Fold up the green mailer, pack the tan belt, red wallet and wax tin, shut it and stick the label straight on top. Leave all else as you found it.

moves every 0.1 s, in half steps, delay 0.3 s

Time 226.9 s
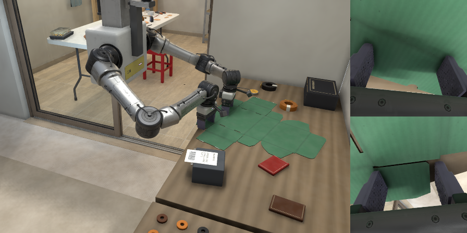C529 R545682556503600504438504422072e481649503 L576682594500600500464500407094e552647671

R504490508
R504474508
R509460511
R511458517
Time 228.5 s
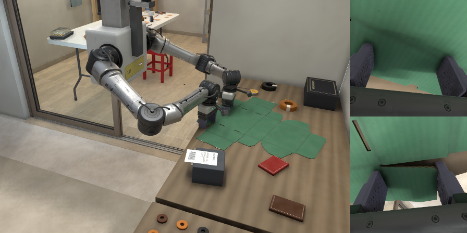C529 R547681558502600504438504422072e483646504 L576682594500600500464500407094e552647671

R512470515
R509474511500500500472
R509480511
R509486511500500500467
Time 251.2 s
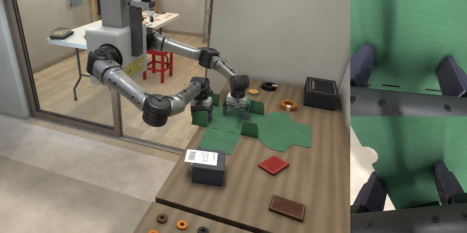C529 R543683570514599495592486465071e489637505 L583682579500600500407500536094e554632655

R507472498
R510470497
R513466494
R519464494
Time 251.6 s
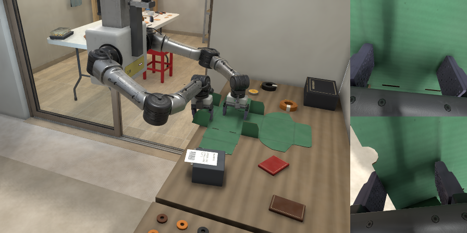C529 R543680570513599495593486465071e490635505 L584682578500600500407500535094e554632655

R524462491501502498485
R524464491
R522468493499502497470
R522478493
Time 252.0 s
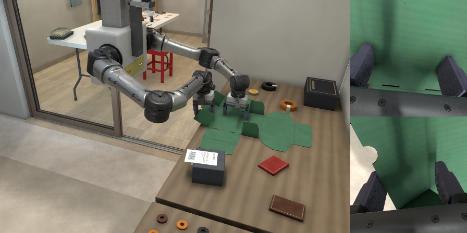C529 R545674569513599495593486465072e491632505 L584682578500600500406500535093e554632655

R524484491501502498461
R522494493
R515502493500500500478
R508508496502500507500e506496506
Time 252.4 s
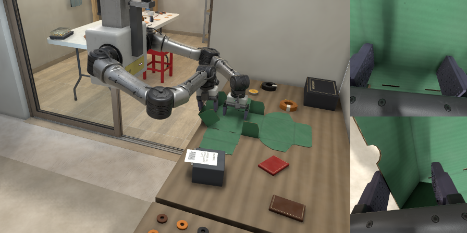C529 R549667567513599495592486465057e492628506 L584682578500600500406500535093e554632655

R503510497506502515500e506496506
R501510498507502517500
R501512498507500517473
R500512500
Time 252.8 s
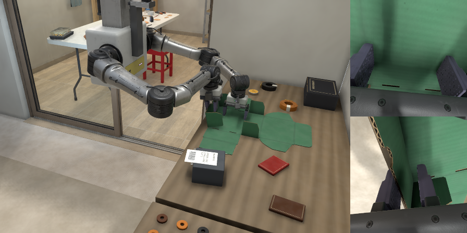C529 R552667566511599496593488465027e493627507 L584682578500600500406500535093e554632655

R500514500 L497514503
L497494503
L497468503
L497432501
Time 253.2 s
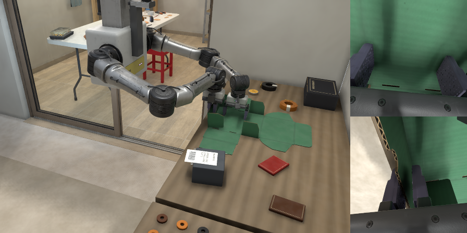C529 R553669566501600500593499464009e494628508 L584682578500600500406500535093e554632655

L500416500
R496508499501502504500 L500442500
hold
hold
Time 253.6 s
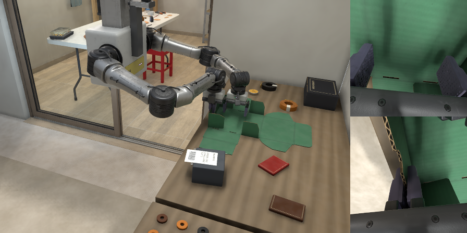C529 R553669566502600500594498465003e495628508 L583675579500600500406500535094e555629656

R496508501 L496502499
hold
hold
hold
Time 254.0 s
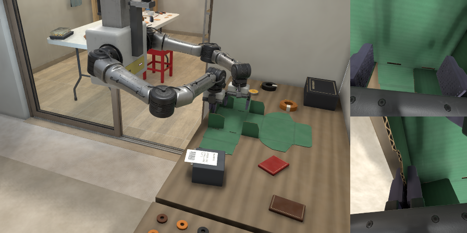C529 R553669566501600500594499465003e495628508 L583667579500600500407500536094e556625656

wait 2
R496504501 L511468504499500497500
R496502501 L531440508496500492500
R498500499 L561446514496500488500
R498500499 L584476520496500488500e503474499
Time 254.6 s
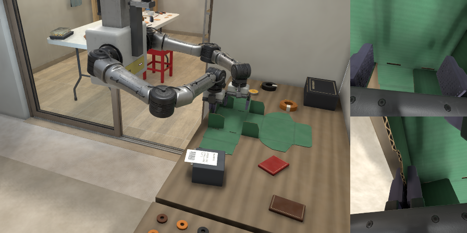C529 R553669566501600500594499465003e495628508 L583667579500600500407500536094e556625656

L593496523497500490500e498484493
L593506523495500490500e499488489
L576534518496500488500
L557556513496498488500
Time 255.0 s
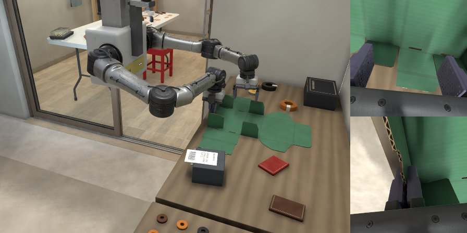C529 R552669566500600500593500464003e495628508 L597658582508600497407508535094e556620656

L530568506497500490500
L512568502496500492500
L502556501498500493500
L499542502
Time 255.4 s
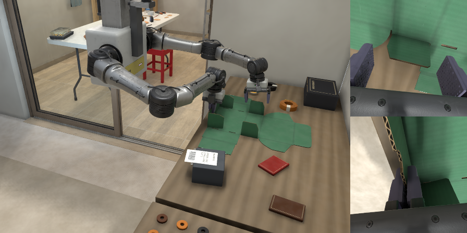C529 R553669566500600500593500464003e495628508 L612666586515599494407516534094e556620654

L491522501499500497500
L484506505
L478492509
L477482511
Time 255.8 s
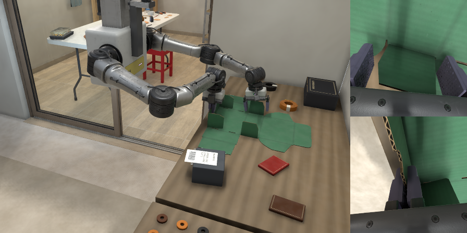C529 R552669566501600500593500464003e495628508 L612676586519598493408520535094e555627655

L476472509501500503500
L476466509504500508500
L471462509504500512500
L467462510504500514500
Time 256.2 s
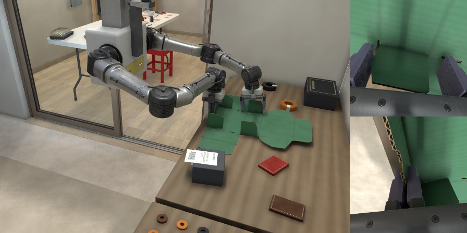C529 R552669566500600501594500465003e494628508 L608674588519598493408521534094e556627660

L461466514506500515500
L457468515506500515492e505480516
L457474515506500515500
L457480515506502515482
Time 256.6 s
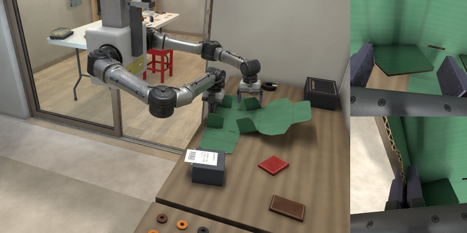C529 R552669566500600501594501466003e494628508 L602666590512599495407513534094e557624663

L459492516504502512500
L459500514504500508485
L461508514502500505500
L466512514
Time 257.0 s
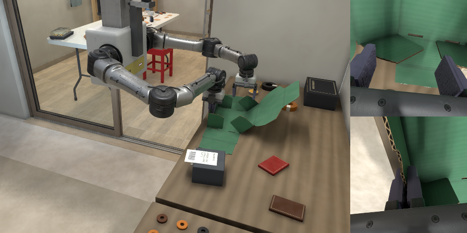C529 R552669566499600501594501466003e495628508 L594661593503600499406503535083e558621667

L468516512
L473518512501500503479
L483518507
L493516502
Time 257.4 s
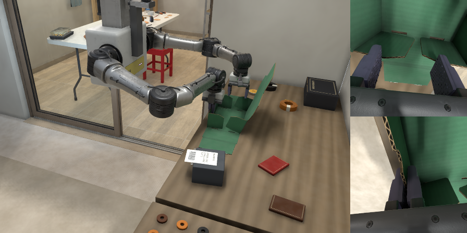C529 R552669566499600501594501466003e495628508 L587661595501600499406502535073e558622672

L498516499
L500516500
hold
L500516500
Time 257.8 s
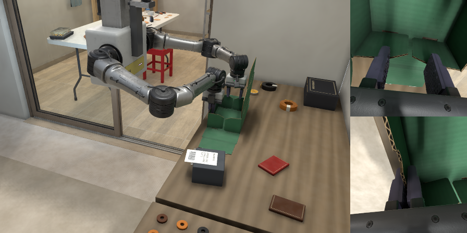C529 R552669566499600501594501466003e495628508 L584663597501600500406501535052e558624674

hold
hold
R503500499499504497519
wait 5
R498500499
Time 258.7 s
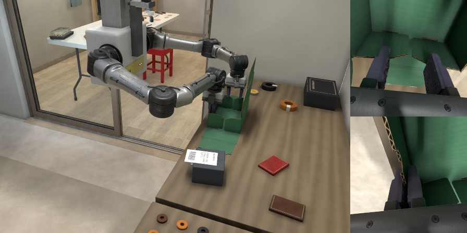C529 R552669566500600501594500465009e495628508 L584663597501600500406501535051e558624674

hold
R498480499
R498444499
R502436494500508500534
R505466487500522500500
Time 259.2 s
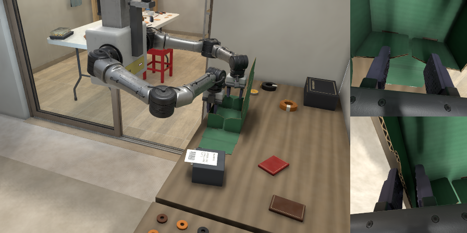C529 R553669566500600500593500464022e495628508 L584663597501600500406501535051e558624674

R506494481499534502500
R507502479499538502500
R509500480500538500500
R509502480500538500500
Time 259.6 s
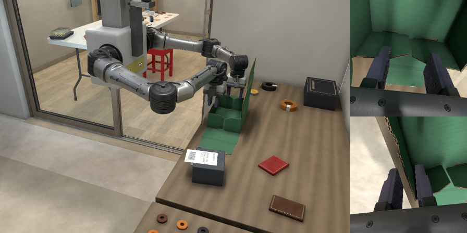C529 R553660565501600500591500457022e495624508 L584663597501600500406501535051e558624674

R509502480500538500500
R509502480500538500500
R509500480500536500500
R508500477500536500500
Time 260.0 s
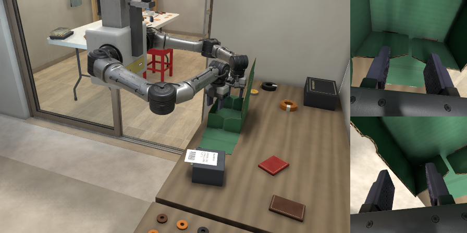C529 R555660561500600500575500434053e494624507 L584663597501600500406501535051e558624674

R508500477500538500500e496494494
R509502480500538500500
R509500480500538500500
R509502480500536500500
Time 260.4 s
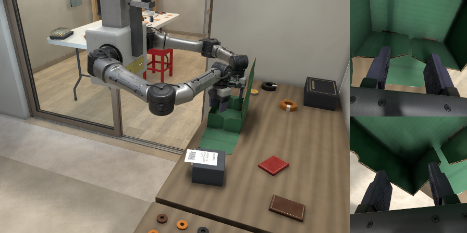C529 R557660556500600500555500416056e494625506 L584663597501600500406501535051e558624674

R507500479500536500500
R507502479500538500500
R510500478500538500500
R509500480500536500500
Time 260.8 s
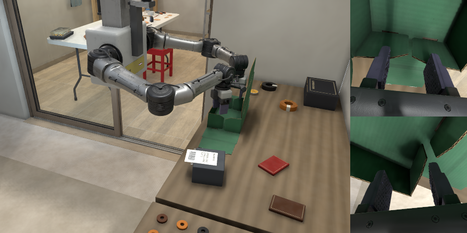C529 R560660552500600500530500404056e493625506 L584663597501600500406501535051e558624674

R509502480500536500500
R507506479500538500500
R506508481498538499500
R505512485498538499500
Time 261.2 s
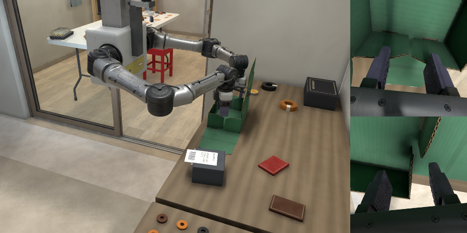C529 R562660548500600500503500400056e492625505 L584663597501600500406501535051e558624674

R506526489500530500500e498506499
R503546492500520500500
R499554496500510500474
R498550499
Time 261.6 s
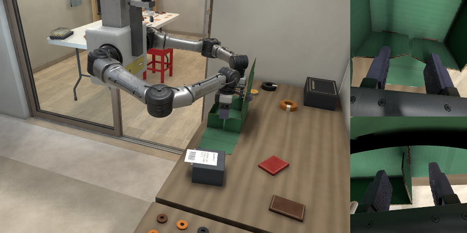C529 R563662544500600500475500403056e492626505 L584663597501600500406501535051e558624674

R500534500
R500516500
L498516499501500503500
R498500499
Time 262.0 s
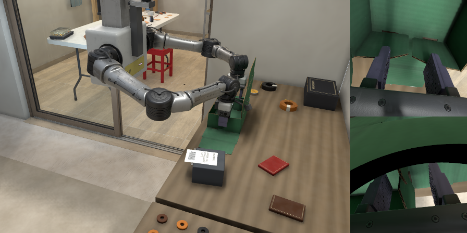C529 R564672543500600500466500406054e491630505 L584663597501600500406501535051e558624674

R498500499500500500470
hold
hold
hold
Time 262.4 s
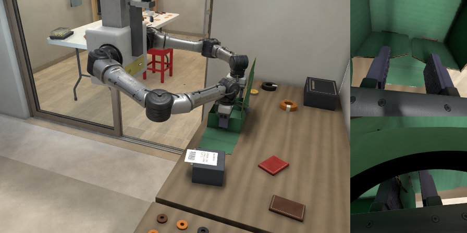C529 R564674543500600500466500406030e491631505 L584663597501600500406501535051e558624674

hold
hold
R497506497
R497514497
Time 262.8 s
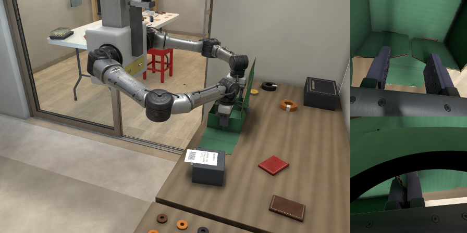C529 R564674543500600500466500406003e491631506 L584663597501600500406501535051e558624674

R497518497
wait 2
L500498500
L501480503501498503500
L505472516499484502500
L509476535500468500500
L514486547500460500500
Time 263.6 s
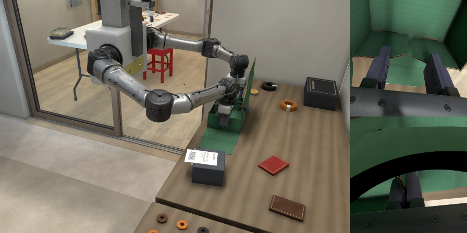C529 R564674543501600500466500406003e491632506 L584662597500600500406500535052e558624674

L515494549500460500500
L516500552500460500500e497498546
L515502554500460500460e497498547
L515502554500460500460e495500545
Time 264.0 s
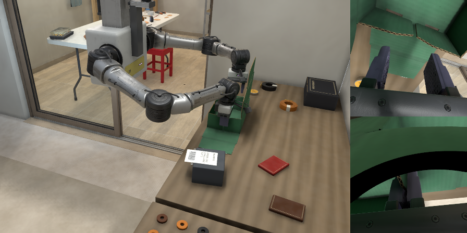C529 R564674543501600500466500406003e491632505 L586658604500600500401500513052e558622679

L515502554500460500460e496498543
L516500552500460500500e495498540
L516502552499460502460
L514500551499460502466
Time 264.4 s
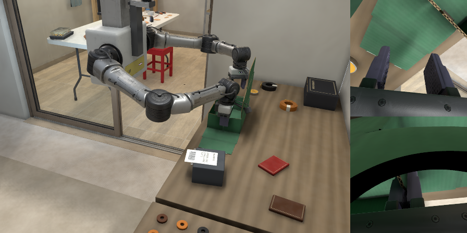C529 R564674543501600500466500406003e491631505 L590658615500600500401500484048e558622689

L514502553500460500500
L516500552500460500500
L516502552502460501500
L516506552502460501500
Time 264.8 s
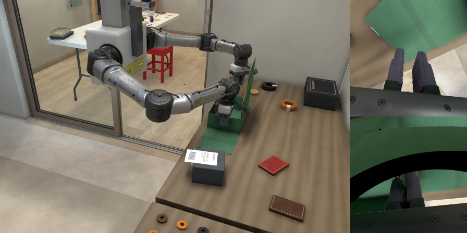C529 R564674543501600500466500406003e491632505 L593658626500600500410500456012e556622697

L513514549500462500500
L510528539500460500500
L506542525500460500500
R496518499 L504550512500460500500
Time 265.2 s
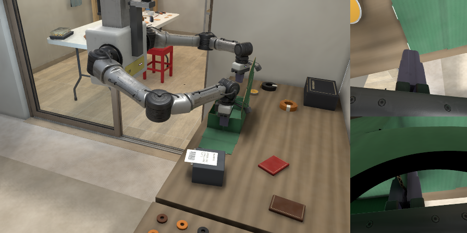C529 R564674543501600500466500406003e491632505 L597659637500600500427500432000e554623705

L501554504500460500500e497516503
L497552501500464500500e498516499
L497544501500470500500
L497526501500482500500
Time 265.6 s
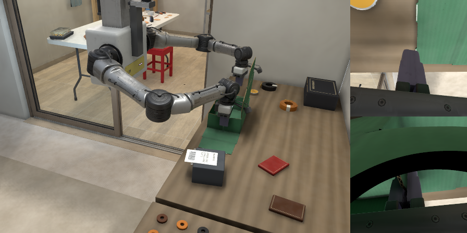C529 R564674543501600500466500406003e491632505 L598667642500600500450500413000e552627709

hold
L498502499
hold
L498504499
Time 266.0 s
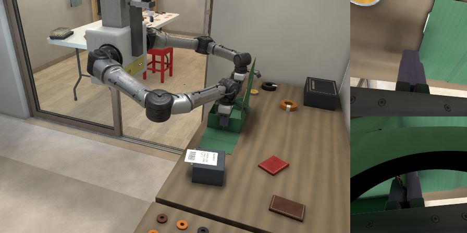C529 R564674543501600500466500406003e491632506 L598675642500600500466500406000e551630709

L498522499
L497542497
L494542494
L494528492
L494514487
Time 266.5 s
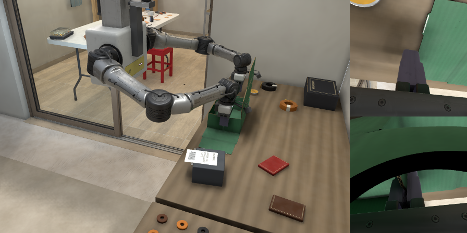C529 R564674543501600500466500406003e491632506 L598676642500600500466500406000e551630709

L493504485
L491506484
L492502487
L492490487
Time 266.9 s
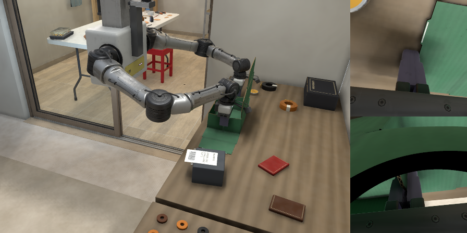C529 R564674543501600500466500406003e491632505 L598682640500600500466500406000e551633707

L493474485
L493460485
L491456484
L489456477
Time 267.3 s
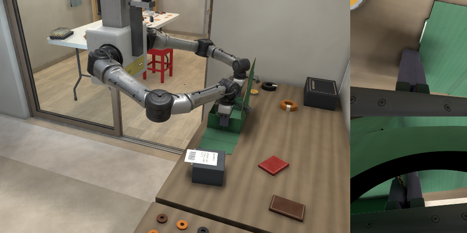C529 R564674543501600500466500406003e491632505 L597682639500600501466501406000e551633707

L486456468
L482462460
L480468453
L478480448e511486468
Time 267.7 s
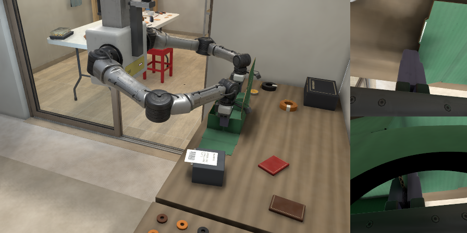C529 R564674542501600500466500406003e491632505 L596673637500600501466501406000e553630705

L475492443
L476502445
L480500453500500500514
L484500467
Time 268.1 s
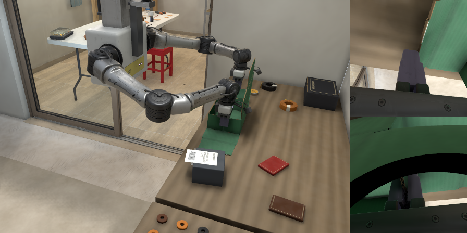C529 R564674543501600500466500406004e491632505 L594665629500600501466501406000e555627700

L489498477500500500529
L489488482
L491476482498500499540
L488472479500500500537
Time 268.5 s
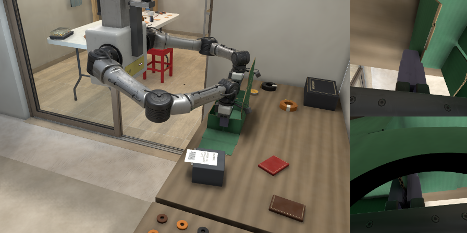C529 R564674542501600500466500406003e491632505 L590665618500600500466501406000e556627693

L488476475500500500540
L486482468500500500534
L484486465500500500540
L484494465
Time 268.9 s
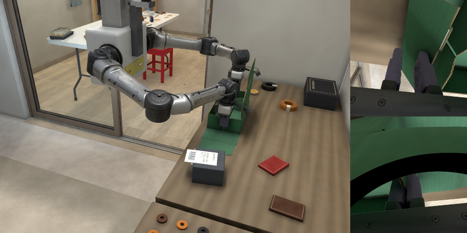C529 R564674542501600500466500406003e491632505 L588661614500600500466500406025e557625689

L484502465499500502524
L485508463
L482512460500500500510
L482518460
